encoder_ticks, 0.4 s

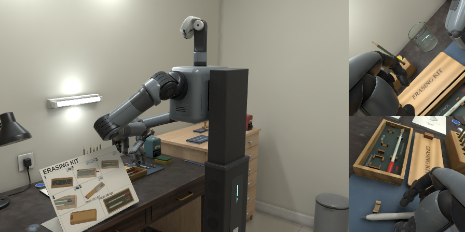R joints 43 25 -55 62 85 -65 -45, 525 -65 34, -33 -8 -94, 18 97 -14, 13, tips 16 26 124, 25 67 125, 6 44 75, -13 40 67. L joints 28 52 -67 119 8 -71 72, 487 115 144, -1 9 -100, -99 10 2, 16, tips 17 -24 108, 26 -69 109, 6 -43 75, -13 -40 67. Torso joints 755. Base. Camera -901 1300 696, 64 -75 -19, -76 -65 0
2533,2332,1423,2757,3014,1303,1535,13,16,26,124,25,67,125,6,44,75,-13,40,67,2367,2636,1283,3405,2144,1236,2871,16,17,-24,108,26,-69,109,6,-43,75,-13,-40,67,755,0,0,2048

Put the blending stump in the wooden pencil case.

2533,2333,1423,2757,3014,1303,1535,13,17,26,124,25,67,125,6,44,75,-13,40,67,2493,2703,1294,3360,2510,1326,2501,16,17,-24,109,26,-69,109,6,-44,75,-13,-40,67,755,0,0,2048
